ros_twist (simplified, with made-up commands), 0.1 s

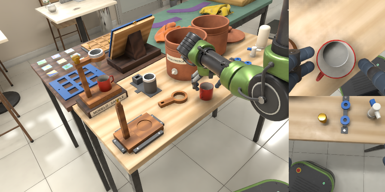R 424 -175 172, 43 25 -87, 50 -87 0, 126, tips 0 -75 146, 12 74 147, -12 74 147. L 412 162 65, 29 -12 -95, -39 -92 0, 62, tips 0 39 145, 12 -39 147, -12 -39 147. Camera -232 554 628, 77 -15 -63, -29 -95 -12

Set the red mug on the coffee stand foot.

right_twist: {linear: {x: 0.000, y: 0.000, z: 0.000}, angular: {x: 0.00, y: 0.00, z: 0.00}}
right_gripper: {position: 0.126}
right_thumb: {thumb_x: 0.000, thumb_y: 0.000, thumb_z: 0.000}
right_index: {index_x: 0.000, index_y: 0.000, index_z: 0.000}
right_middle: {middle_x: 0.000, middle_y: 0.000, middle_z: 0.000}
left_twist: {linear: {x: 0.020, y: -0.007, z: -0.036}, angular: {x: 0.00, y: 0.00, z: 0.00}}
left_gripper: {position: 0.066}
left_thumb: {thumb_x: 0.000, thumb_y: 0.000, thumb_z: 0.000}
left_index: {index_x: 0.000, index_y: -0.010, index_z: 0.000}
left_middle: {middle_x: 0.000, middle_y: -0.010, middle_z: 0.000}
